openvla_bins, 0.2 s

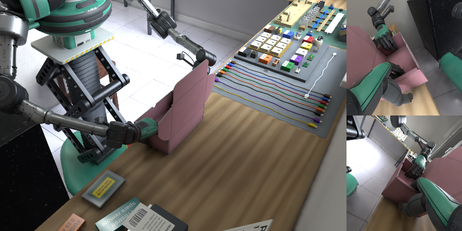R -84 83 1029, 17 57 81, 56 -73 39, 5, tips 16 33 124, 20 52 125, 4 53 125, -13 54 122, -28 58 109. L 40 -26 1164, -10 72 69, 52 -55 65, 51, tips 15 -15 124, 21 -79 126, 5 -81 126, -13 -79 121, -28 -82 110. Base. Camera 1535, 2 -74 -67

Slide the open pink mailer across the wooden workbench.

144 131 125 126 128 132 1 128 128 128 128 128 128 128 128 128 128 128 128 128 128 128 144 131 126 128 128 128 128 128 128 128 128 128 128 128 129 128 128 128 128 128 128 128 128 128 128
